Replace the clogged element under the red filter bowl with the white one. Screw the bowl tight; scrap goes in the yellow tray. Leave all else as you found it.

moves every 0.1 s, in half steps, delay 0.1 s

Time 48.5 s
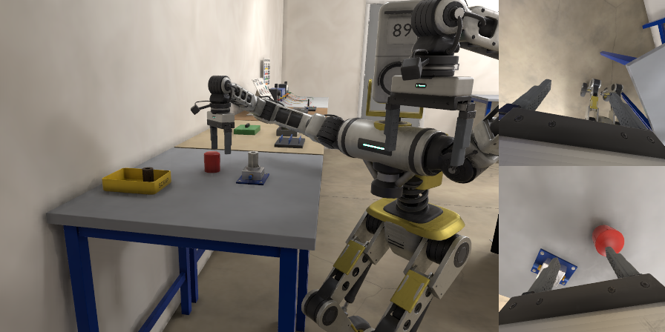C515 R482567560500600500447500585086e522539614 L577533403500600500446500584110e644498420

R467506542
R460514551
R467526542
R480540525
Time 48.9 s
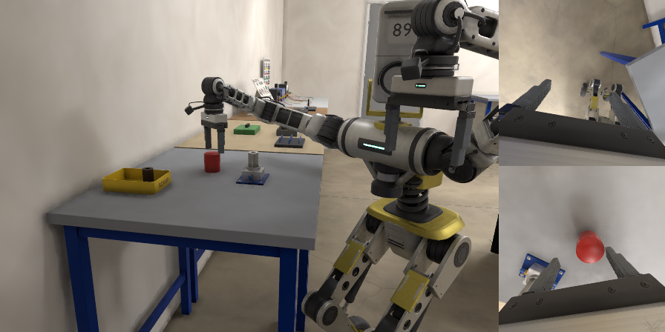C515 R475569569500600499447501585086e523540615 L577533403500600500446500584110e644498420

R491556511
R498564504
R500554500
R500538500
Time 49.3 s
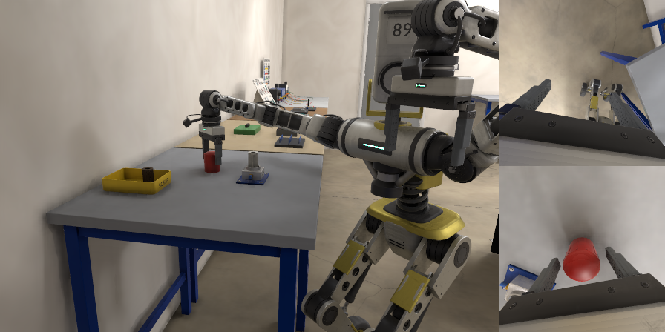C515 R473581571500600500447501585086e525544618 L577533403500600500446500584110e644498419

R500518500
hold
hold
R502500500500500500460
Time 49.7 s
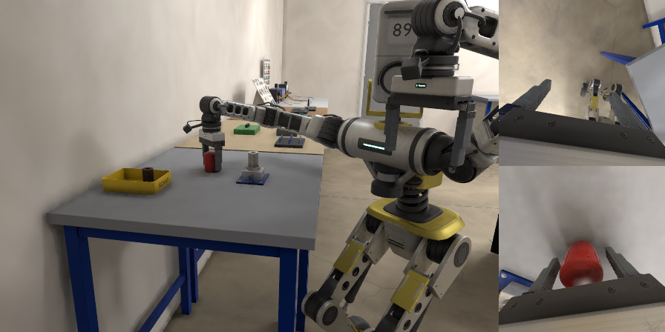C515 R473584572500600500447500585086e526545618 L577533403500600500446500584110e644498420

R500500500500500500460
R500500500500500500475
hold
hold
hold
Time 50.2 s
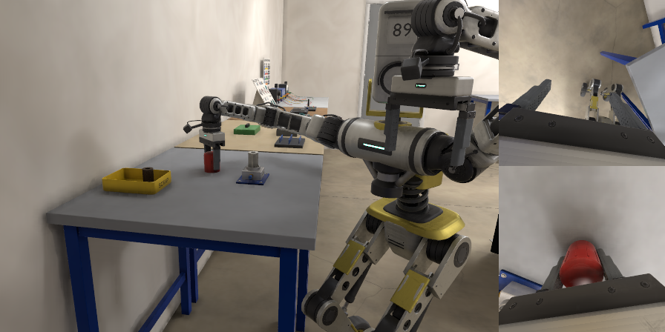C515 R473584571500600500447500585055e526545618 L577533403500600500446500584110e644498420

R500486500
R500468500
R500442498
R500422498
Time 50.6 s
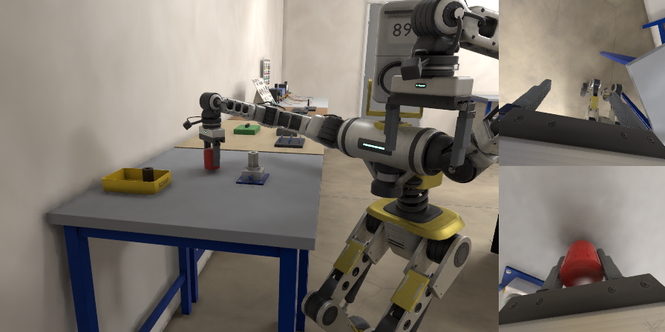C515 R473580572500600500447501585055e525544618 L577533403500600500446500584110e644498420

R504408496e489466481
R513406491e493456482
R532414478502494500500e501450486
R550432465502486500500e509450493
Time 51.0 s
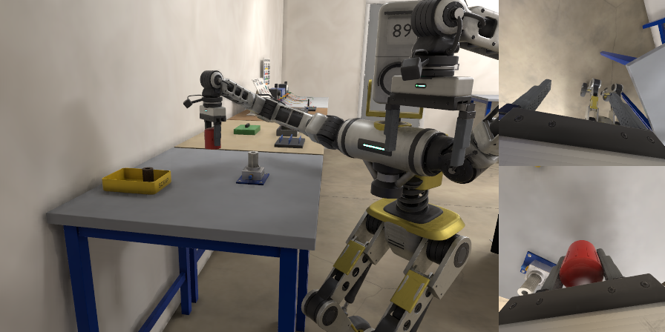C515 R475560570500600499447500585055e523538615 L577533403500600500446500584110e644498420

R567458454500476500500e512462499
R578480447500472500500e510480503
R582496443500468498500
R584502444500468498500
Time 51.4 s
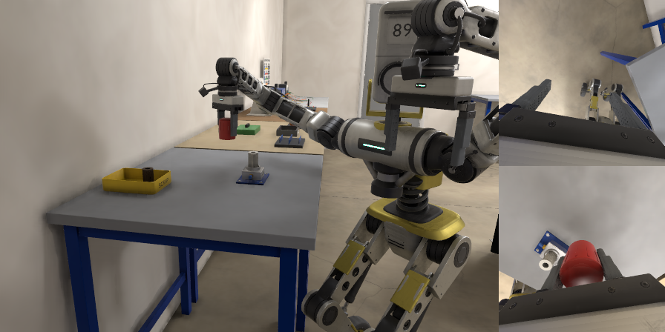C515 R487553561499600500435499576055e525530614 L577533403500600500446500584110e644498420

R580504445498468498500
R571504451498470498500
R555504462498476498500
R536504474500484498500e501486492
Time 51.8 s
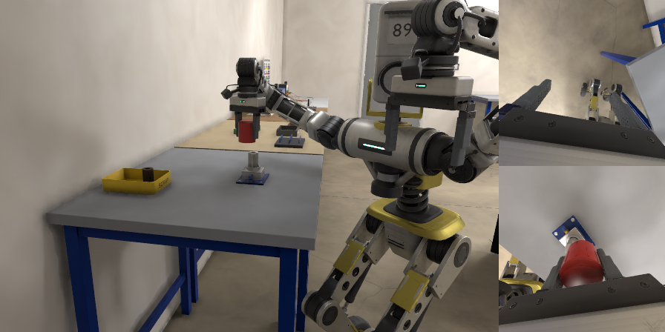C515 R506553549500600501418499557055e525528613 L577533403500600500446500584110e644498420

R519502485500492500500
R506500494
hold
hold
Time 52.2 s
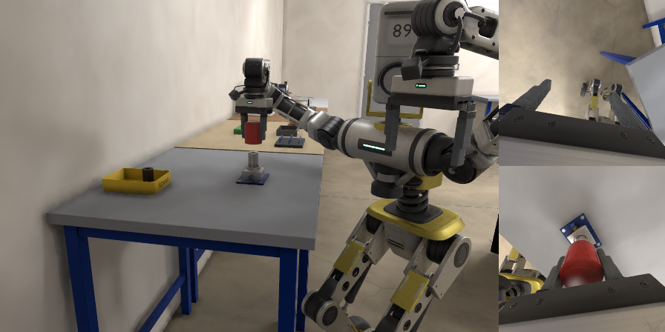C515 R509553547500600501415499552055e525526611 L577533403500600500446500584110e644498420

R500514500
R500532500
R500554502
R500570502
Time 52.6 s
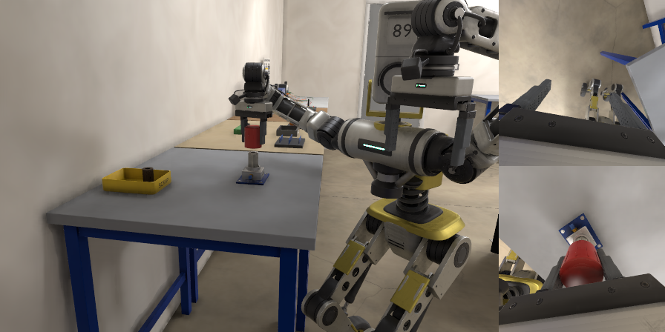C515 R509558547500600501415499552055e525527612 L577533403500600500446500584110e644498420

R500570500
R502560500
R502544500
R500528500
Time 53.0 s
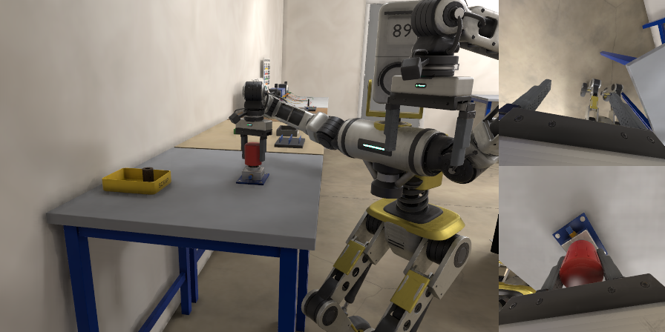C515 R509571547500600501415500553055e524534615 L577533403500600500446500584110e644498420

R500514500
R500508500500500500500
hold
hold
R498508500500544500500e502498502
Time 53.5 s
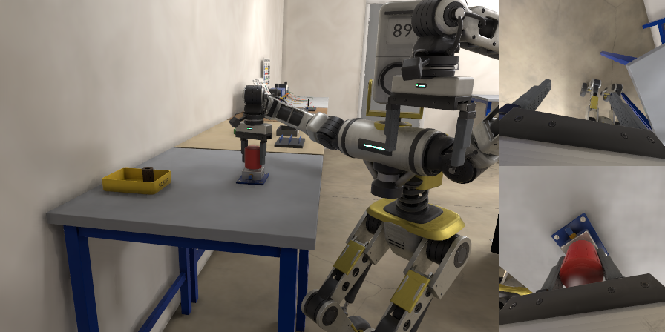C515 R509574547500600500415500553055e524535615 L577533403500600500446500584110e644498420

R498508500500588500500e504494502
R498508500500608500500e504496504
R498508500500610500500e502498502
R498508502500612500500e502500502
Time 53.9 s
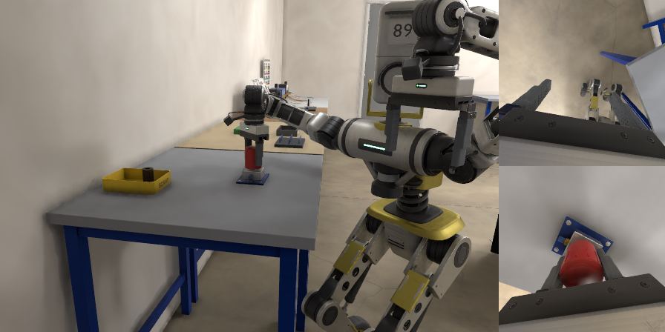C515 R509574547500600500460500592055e525534615 L577533403500600500446500584110e644498420

R498508502500612500500e502500502
R498508502500610500500e502500502
R498508502500610500500e504498504
R498508502500612500500e504498504
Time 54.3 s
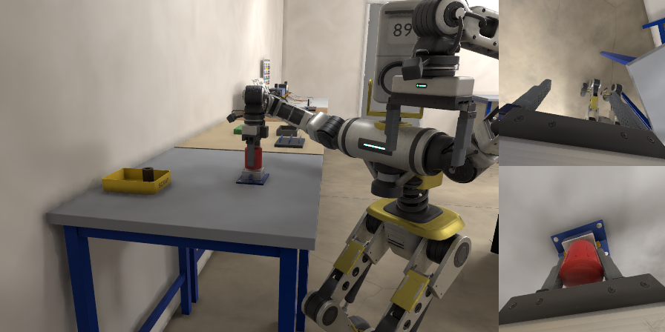C515 R509574546500600500538500592055e525533615 L577533403500600500446500584110e644498420

R498508502500612500500e502500502
R498508502500610500500e502502504
R498508504500610500500e500510504
R500508504500612500500
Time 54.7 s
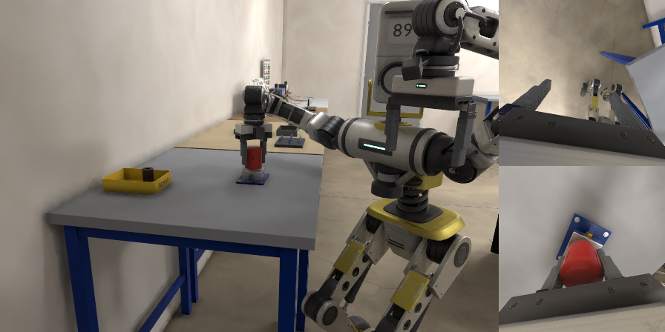C515 R509574546500600500593500536055e525532615 L577533403500600500446500584110e644498420

R500508504500612500500
R500508504498610500500
R500508504500610500500e504500504
R500508504500612500500e506498506
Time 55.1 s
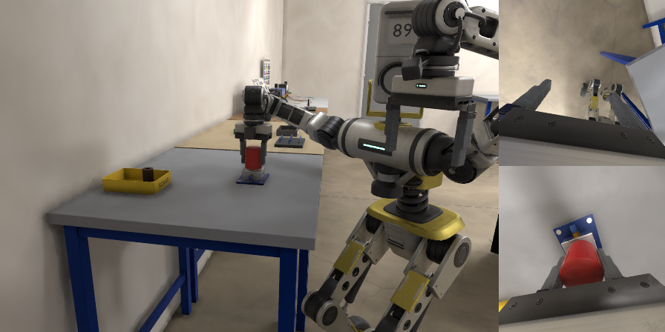C515 R509574546500600500591500458055e525533615 L577533403500600500446500584110e644498420

R500508504500612500500e500510504
R502508504500610500500e500510504
R502508502500610500500
R502508502500610500500
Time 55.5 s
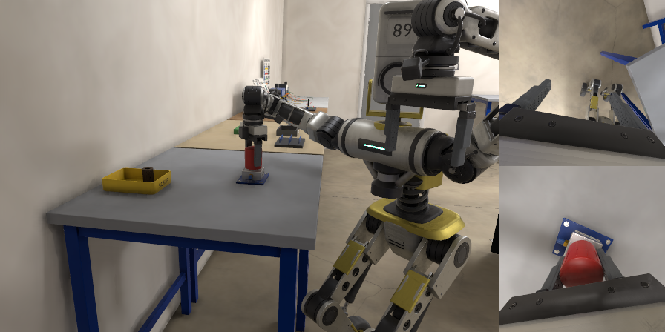C515 R509574546500600500532500405055e525533615 L577533403500600500446500584110e644498420

R502508502500612500500
R502508502500612500500
R502508502500610500500
R502508502500610500500
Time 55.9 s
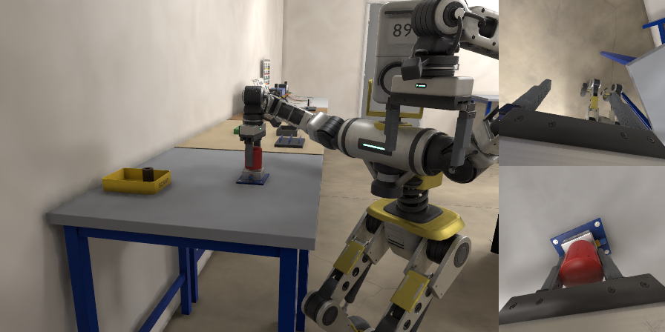C515 R509574547500600500454500411055e525533615 L577533403500600500446500584110e644498420

R502508502500610500500
R502508500500610500500
R500508500500604500500
R500506500500566500500
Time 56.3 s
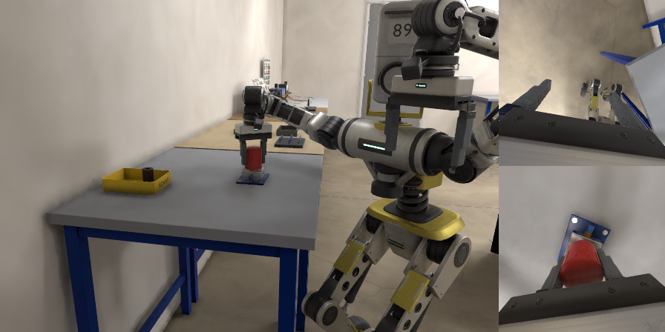C515 R509574547500600500404500471055e525534615 L577533403500600500446500584110e644498420

R500506500500526500500
hold
hold
R500506500500496500530
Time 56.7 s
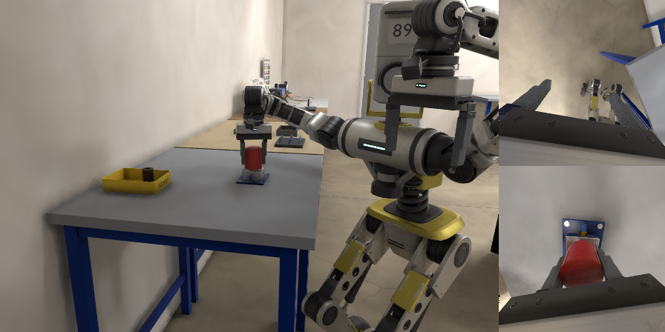C515 R509574547500600500400500491055e525534615 L577533403500600500446500584110e644498420

R500504500500486500500
R500498500500450500500e502496502
R500494500500412500500
R500498500500392502500
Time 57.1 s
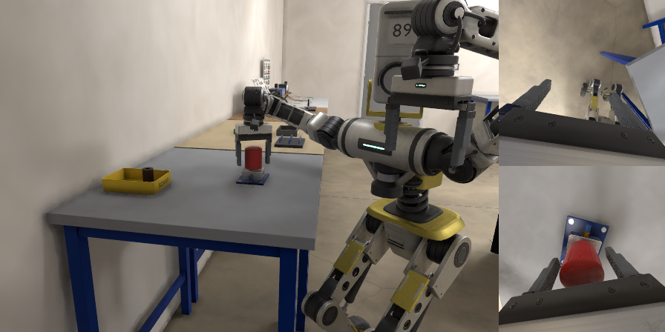C515 R509575547500600500403500474085e525534616 L577533403500600500446500584110e644498420

R500500500500388500500
R500500500500388500500e502498502
R500500500500388500500
R500500500500388500500
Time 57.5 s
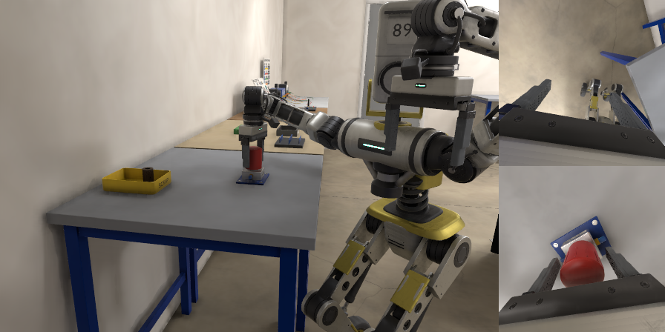C515 R509574547500600500461500408085e525534615 L577533403500600500446500584110e644498420

R500500500500388500500
R500500500500390500500
R500500500500390500500
R500500500500388500500e502498502
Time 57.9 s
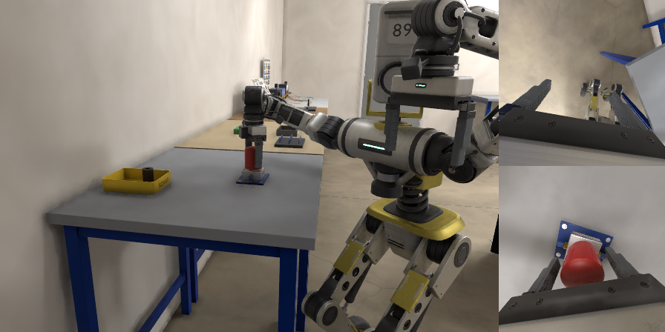C515 R509574547500600500531500405085e524535615 L577533403500600500446500584110e644498420

R500500500498388500500
R500500500498388500500
R500502500500388500500
R500500500500388502500
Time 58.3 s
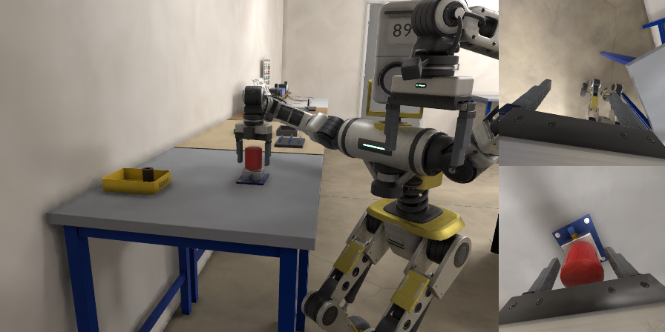C515 R509574547500600500595500468085e525536615 L577533403500600500446500584110e644498420

R500500500500388500500e500500500
R500500500500388500500
R500500500500388500500
R500500500500388500500
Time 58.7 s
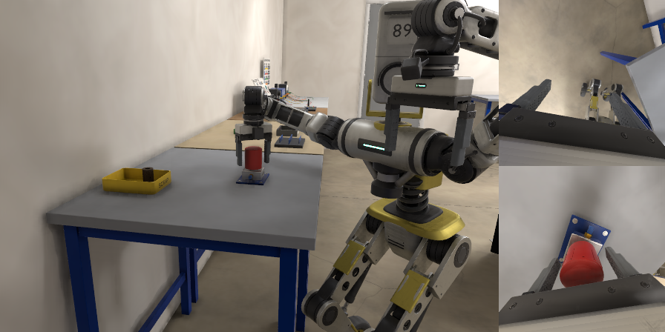C515 R509574547500600500588500548085e524536615 L577533403500600500446500584110e644498420

R500500500500388500500e500498500
R500500500500388500500
R500500500500396500460
R500502500500436500460
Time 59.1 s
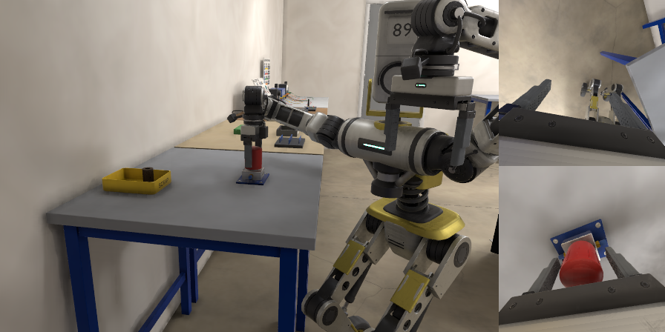C515 R509574547500600500524500597085e524537615 L577533403500600500446500584110e644498420

R500500500500480500467
R500500502500502500500
R500500502500514500500
R500500502500552500500
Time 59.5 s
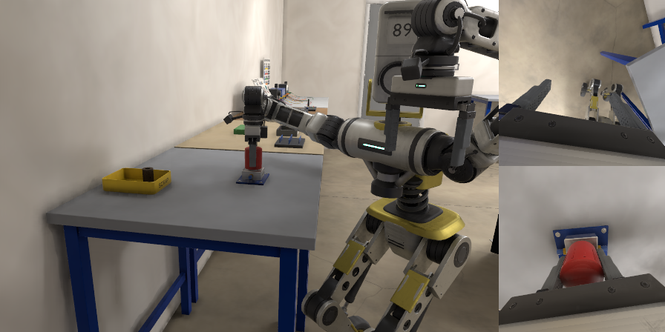C515 R509574547500600500508500600055e524537615 L577533403500600500446500584110e644498420

R500500502500590500500
R500500502500610500500e504494502
R500500502500614500500
R500500502500614500500
